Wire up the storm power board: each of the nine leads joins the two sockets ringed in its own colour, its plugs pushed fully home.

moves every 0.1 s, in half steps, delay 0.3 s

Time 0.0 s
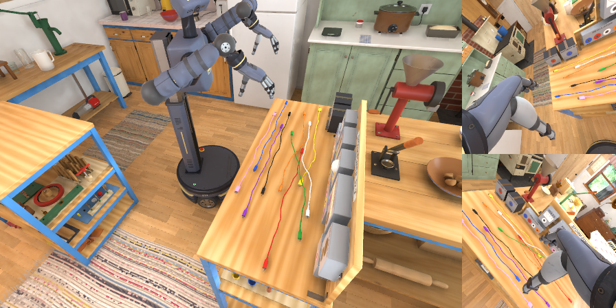C545 R518622455500600500600500496096t515488623i521606624m504606625r487607622l472604602e423609442 L536625560500600500400500505096t515512623i521394624m504394625r487393622l472396602e520588641

hold
Lm500502500
Li498500500m500519499r500511501l500502501
Li496500500m500544485r500542494l502524507
Li495500500m502554462r502563467l506554496
Lm502540457r503549448l507560468
Li498500500m502516470l505537455
Lr501503481l501510466
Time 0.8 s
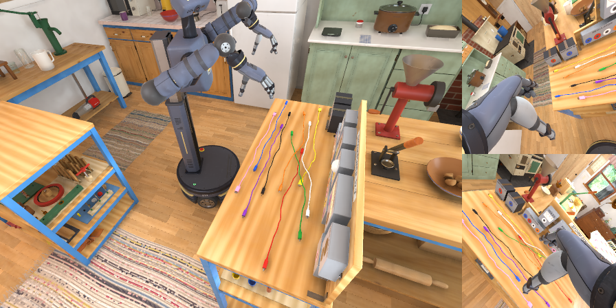C545 R518622455500600500600500496096t515488623i521606624m504606625r487607622l472604602e423609442 L536625560500600500400500505085t515512623i518395624m504429616r487425619l473412608e520588641

Lm500501494l500500486
Lm500500496r500500498l500498495
Rm500498500 Lm500500497r500499496l500499497
Ri498500500m500481499r500489501l500498501
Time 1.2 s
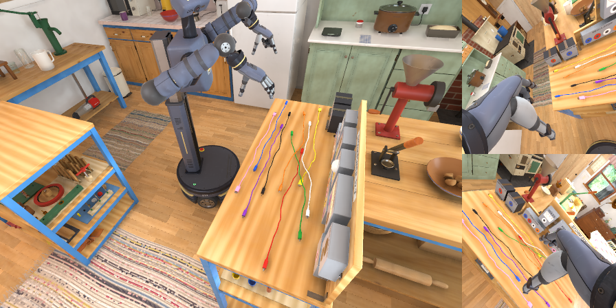C545 R518622455500600500600500496096t515488623i521606624m504606625r487607622l472604602e423609442 L536625560500600500400500505072t515512623i515395624m506456578r490460571l479462564e520588641

Ri496500500m500456485r500458494l502476507 Lr500500498
Ri495500500m502446462r502437467l506446496 Lr500500499
Rm502460457r503451448l507440468
Ri498500500m502484470l505463455
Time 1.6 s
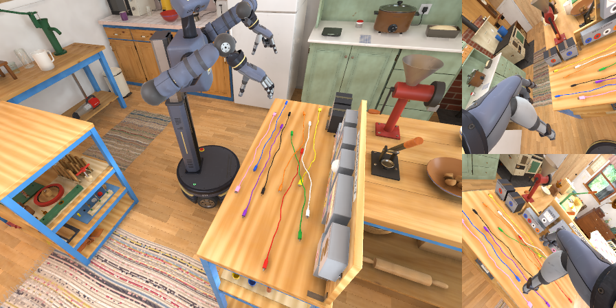C545 R518622455500600500600500496096t515488623i520606624m504593625r487598622l472602604e423609442 L536625560500600500400500505072t515512623i515394624m506456575r490460567l478461560e520588641

Rl501490466
Rm500499494l500500486
Rm500500496r500501495l500501494
R500494500m500500497 L500494500
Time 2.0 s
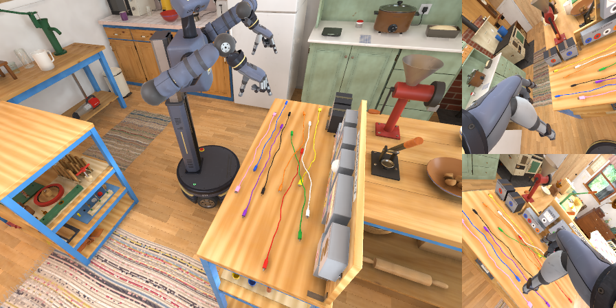C545 R518622455500600500600500496071t515488623i516605624m506544580r490540572l479537570e423609442 L536625560500600500400500505072t515512623i515394624m506456575r490460566l478461560e520588641

R500480500e500482500 L500480500e500482500
R500464500r500500499e500464500 L500464500e500464500
R498452501e502456499 L498452501e500454500
R500450503e504456499 L498450501e500454500
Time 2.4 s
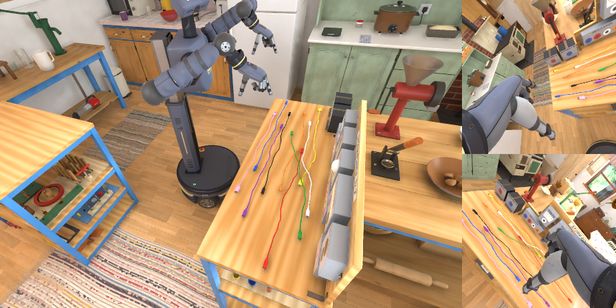C545 R518621455500600500600500496072t515488623i515606624m506544575r490541567l479539560e423609442 L536624560500600500400500505072t515512623i515394624m506456575r490460566l478461560e520588641

R501454502e500456500 L500456500e500456500
R500468500e494456502 L500468500e501462502
R500484500e494474502 L500484500e501478502
hold
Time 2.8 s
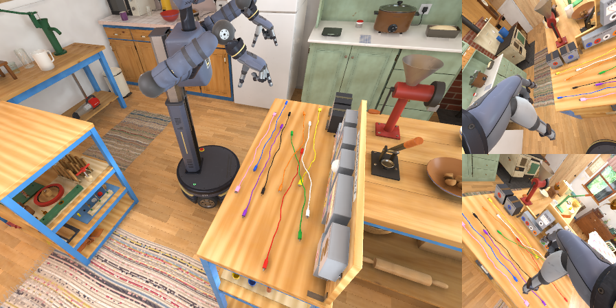C545 R518611455500600500600500496072t515488623i515606624m506544575r490540566l479539560e423600442 L536613560500600500400500505072t515512623i515394624m506456575r490460566l478461560e520579641

hold
R500500500
hold
hold
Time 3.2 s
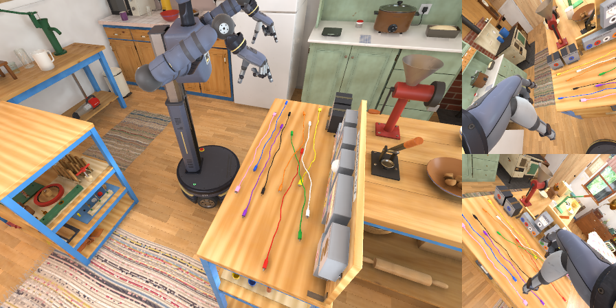C545 R518608455500600500600500496072t515488623i515606624m506544575r490540566l479539560e423594442 L536611560500600500400500505072t515512623i515394624m506456575r490460566l478461560e520574641

B500500497
B500500491
B500500484
B500500477
R497500497 L499500498 B500500471
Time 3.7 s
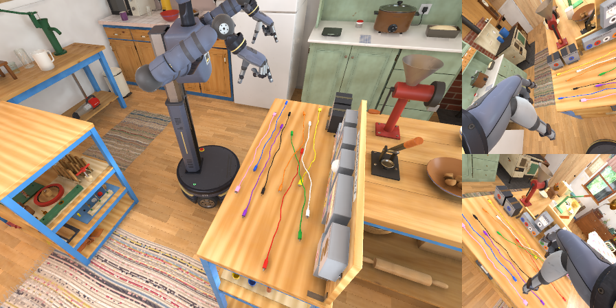C545 R517608455500600500600500495072t515488623i515606624m506544575r490540566l479539560e422594442 L536610560500600500400500505072t515512623i515394624m506456575r490460566l478461560e520574641

B500500464
B500500458
B500500452
R497500500 L499500499 B500500447
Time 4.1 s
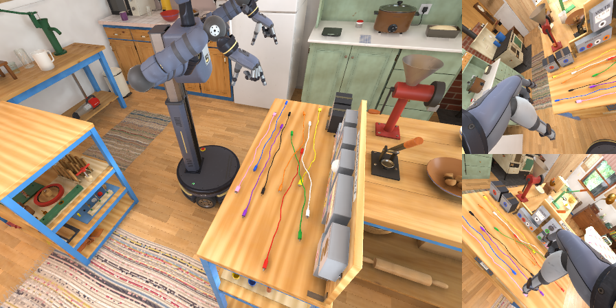C545 R510608449500600500599500489072t515488623i515606624m506544575r490540566l479539560e414594443 L535610553500600500401500511072t515512623i515394624m506456575r490460566l478461560e524574635

B500500442
B500500437
B500500433
B500500429
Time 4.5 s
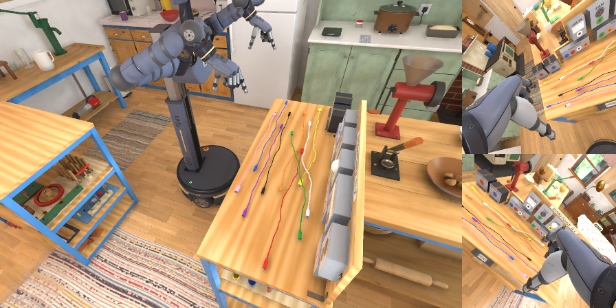C545 R491608439500600500597500475072t515488623i515606624m506544575r490540566l479539560e395594446 L530611538500600500403500525072t515512623i515394624m506456575r490460566l478461560e531574620

B500500425
R497498501 B500500422
B500500419
B500500417
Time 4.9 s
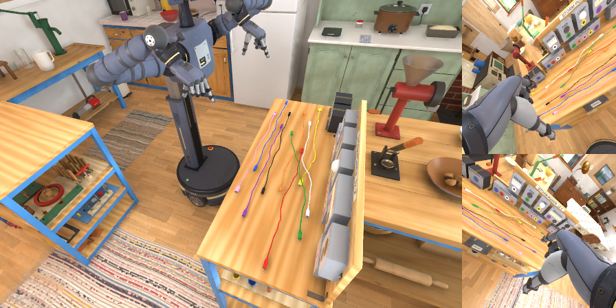C545 R462608429500600500590500457072t515488623i515606624m506544575r490540566l479539560e369594456 L520611518500600500410500544072t515512623i515394624m506456575r490460566l478461560e537574599

B500500416
B500500415
B500500415
B500500414
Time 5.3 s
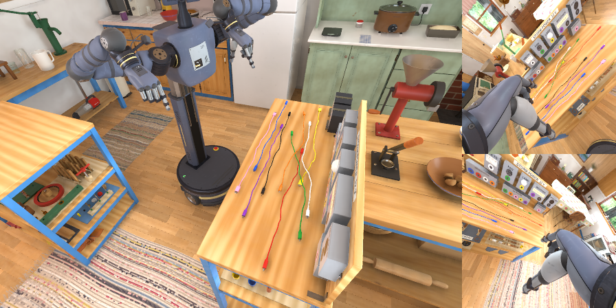C545 R425608425500600500577500436072t515488623i515606624m506544575r490540566l479539560e341594473 L503611497500600500423500564072t515512623i515394624m506456575r490460566l478461560e539574572

B500500415
B500500416
B500500419
B500500421
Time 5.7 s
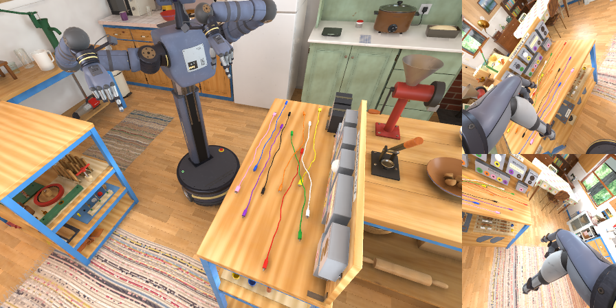C545 R386608431500600500558500419072t515488623i515606624m506544575r490540566l479539560e318594498 L480611481500600500442500581072t515512623i515394624m506456575r490460566l478461560e534574544

B500500424
B500500427
B500500431
R502500499 B500500435
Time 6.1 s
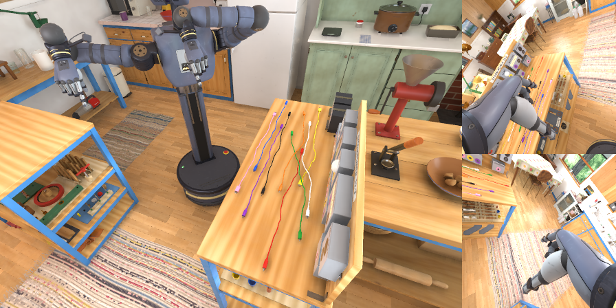C545 R351608445500600500537500407072t515488623i515606624m506544575r490540566l479539560e302594528 L455611471500600500463500593072t515512623i515394624m506456575r490460566l478461560e523574519

B500500440
B500500445
B500500450
B500500456
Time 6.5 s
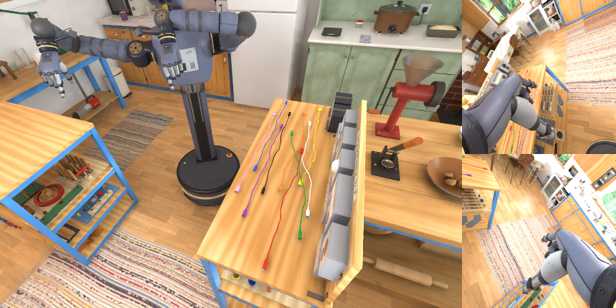C545 R325608464500600500516500401072t515488623i515606624m506544575r490540566l479539560e294594555 L432610467500600500484500599072t515512623i515394624m506456575r490460566l478461560e508574500

B500500462
B500500469
R503498498 B500500475
B500500482
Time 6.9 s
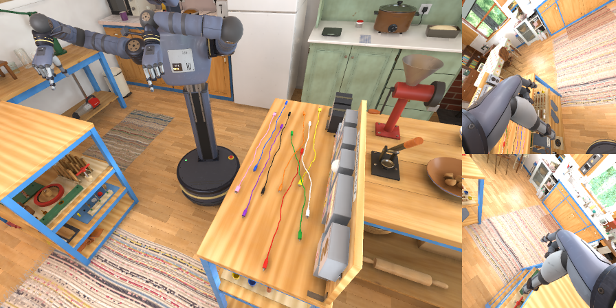C545 R309608481500600500501500400072t515488623i515606624m506544575r490540566l479539560e292594575 L415610468500600500499500600072t515512623i515394624m506456575r490460566l478461560e495574488

B500500488
L504500499
R502500499 B504500499
B513500501
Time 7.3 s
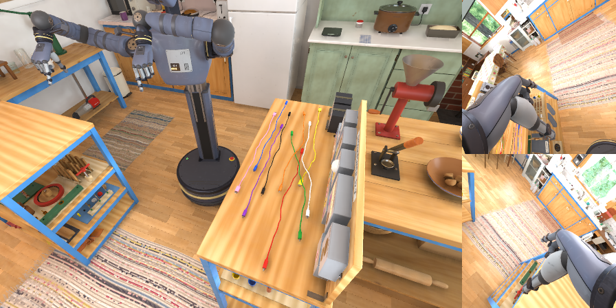C545 R302608490500600500493500400072t515488623i515606624m506544575r490540566l479539560e292594586 L406610469500600500507500600072t515512623i515394624m506456575r490460566l478461560e488574483

B524500501
B534500501
L498504488 B543500500
B551500500
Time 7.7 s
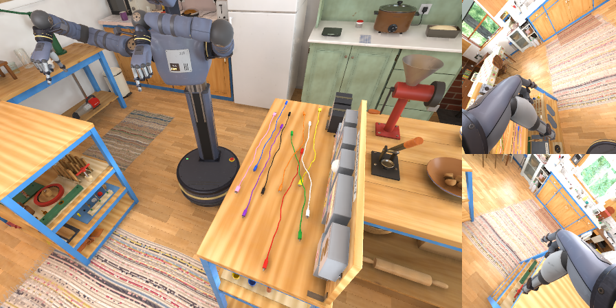C545 R301608490500600499492499400072t515488623i515606624m506544575r490540566l479539560e292594585 L406610468500600500508500600072t515512623i515394624m506456575r490460566l478461560e487574480

B557500500
B562500501
B566500501
B568500501
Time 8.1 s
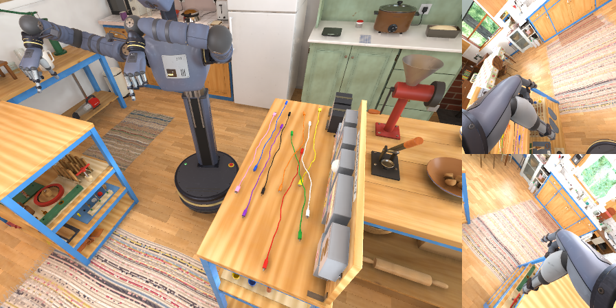C545 R300608472500600500492500400072t515488623i515606624m506544575r490540566l479539560e291594567 L404610450500600500508500600072t515512623i515394624m506456575r490460566l478461560e486574463

B569500500
B567500500
R501500502 B564500500
B560500501
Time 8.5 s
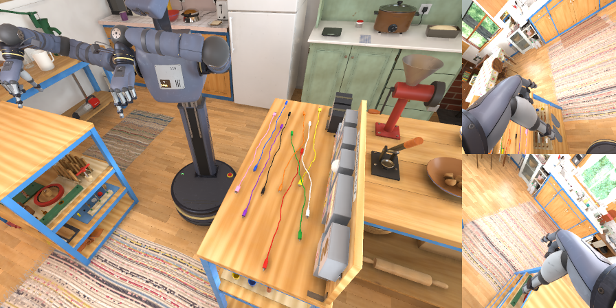C545 R298608443500600500492500400072t515488623i515606624m506544575r490540566l479539560e288594539 L402610422500600500508500600072t515512623i515394624m506456575r490460566l478461560e484574435

B554500501
B547500500
B538500500
B529500500
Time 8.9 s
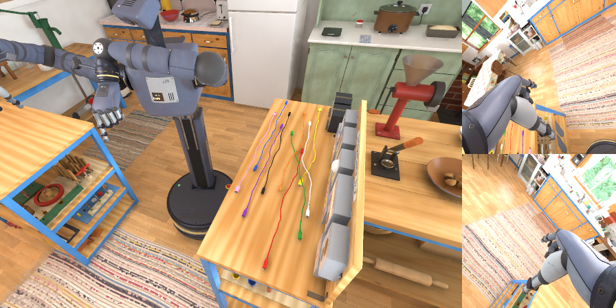C545 R296608415500600500493500400072t515488623i515606624m506544575r490540566l479539560e286594511 L400611393500600500508500600072t515512623i515394624m506456575r490460566l478461560e482574407

B519500500
B509500500
B502500504
B499500511
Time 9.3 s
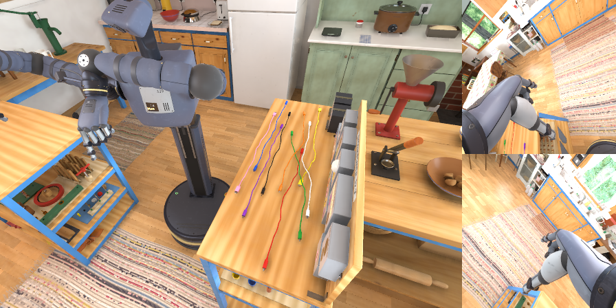C545 R294609397500600500493500400072t515488623i515606624m506544575r490540566l479539560e285594493 L399611376500600501508499600072t515512623i515394624m506456575r490460566l478461560e481574390

B499500520
R503500497 L503500497 B500500530
B500500539
R504500495 B500500547
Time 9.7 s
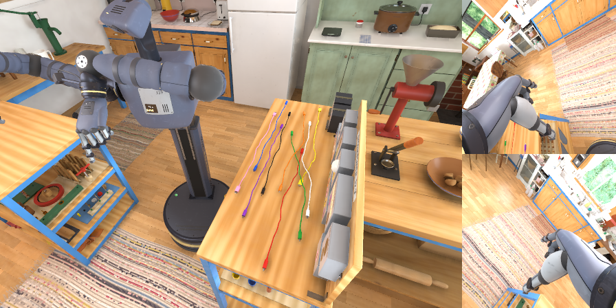C545 R295608394500600500494500400072t515488623i515606624m506544575r490540566l479539560e285594489 L400610374500600500506500600072t515512623i515394624m506456575r490460566l478461560e482574389

L503500500 B500500554
B500500561
R503498501 B500500567
L503500501 B500500572
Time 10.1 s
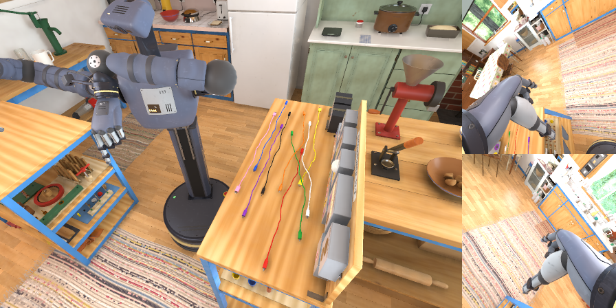C545 R306608381500600500505500400072t515488623i515606624m506544575r490540566l479539560e285594474 L412611372500600500495500600072t515512623i515394624m506456575r490460566l478461560e492574396

B500500576
B500500579
L503500501 B500500581
B500500582
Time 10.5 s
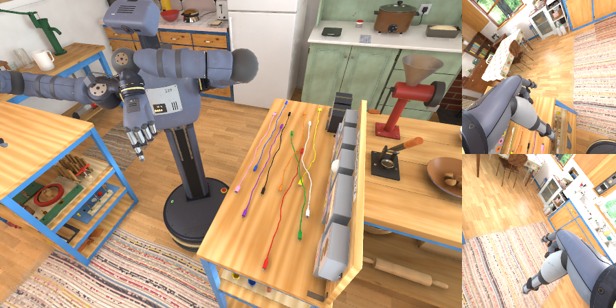C545 R328608360500600500524500403072t515488623i515606624m506544575r490540566l479539560e289595448 L434610373500600500476500597072t515512623i515394624m506456575r490460566l478461560e507574412

B500500582
B500500581
B500500578
B500500575
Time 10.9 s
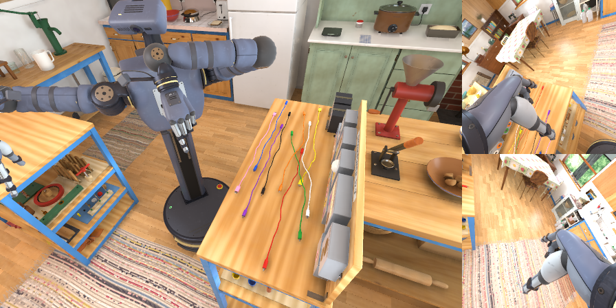C545 R360608342500600500547500412072t515488623i515606624m506544575r490540566l479539560e301595417 L460611380500600500453500588072t515512623i515394624m506456575r490460566l478461560e522574435

B500500571
B500500566
B500500559
L498498500 B500500552
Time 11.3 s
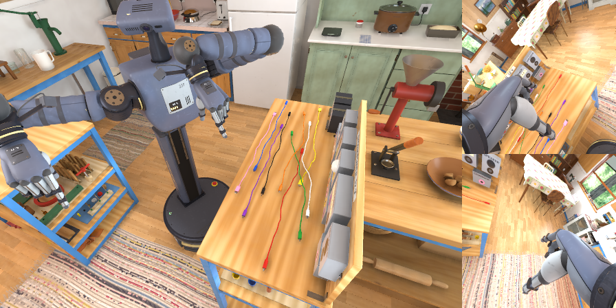C545 R395608332500600500566500425072t515488623i515606624m506544575r490540566l479539560e320595391 L483611392500600500434500575072t515512623i515394624m506456575r490460566l478461560e530574460

R498500500 B500500545
B500500537
L498500499 B500500528
R497500501 B500500518
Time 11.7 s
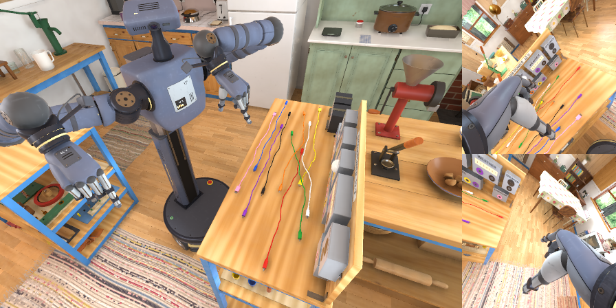C545 R423608330500600500579500439072t515488623i515606624m506544575r490540566l479539560e338595375 L499610405500600500421500562072t515512623i515394624m506456575r490460566l478461560e532574481

R496500500 B500500509
L496500499
hold
hold
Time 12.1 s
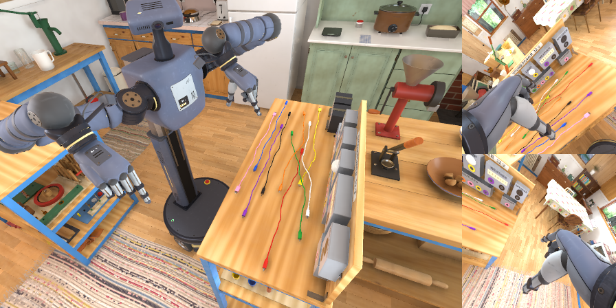C545 R437608331500600500584500446072t515488623i515606624m506544575r490540566l479539560e348595368 L505610413500600500416500554072t515512623i515394624m506456575r490460566l478461560e532574491

hold
hold
hold
R502502501
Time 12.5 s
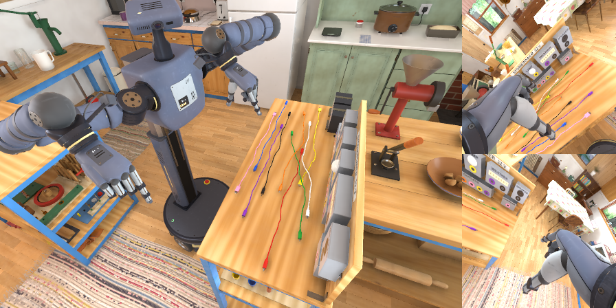C545 R437608331500600500584500446072t515488623i515606624m506544575r490540566l479539560e348594368 L505610413500600500416500554072t515512623i515394624m506456575r490460566l478461560e532574491

R506510500503500499500
R515518500507500499500e510514487
R526526500510500497500e518524477
R534536501512500496500e524528473
R543544505514500497500e527534470
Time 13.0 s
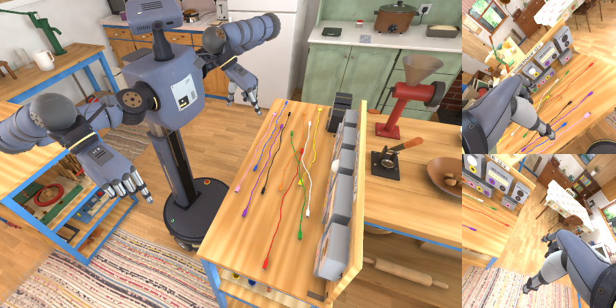C545 R437609331500600500584500446072t515488623i515606624m506544575r490540566l479539560e348595368 L505610413500600500416500554072t515512623i515394624m506456575r490460566l478461560e532574491

R553550508517500496500e536540465
R563558515519500497500e544546461
R573562523519500497500
R582566533520498499500
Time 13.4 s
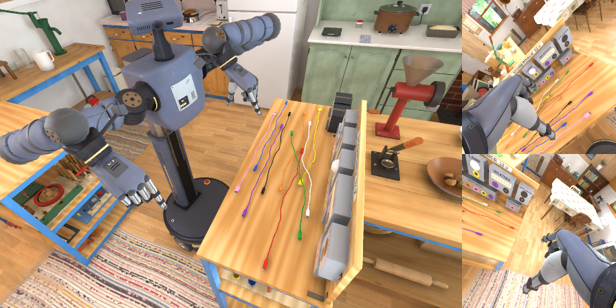C545 R444616332503600509584503446072t515488623i515606624m506544575r490540566l479539560e353601362 L505610413500600500416500554072t515512623i515394624m506456575r490460566l478461560e532574491

R592568545522496500500e570554459
R598568557522494500500e580546463
R603566570519494501500e588546469
R606564584518492503500e597546472
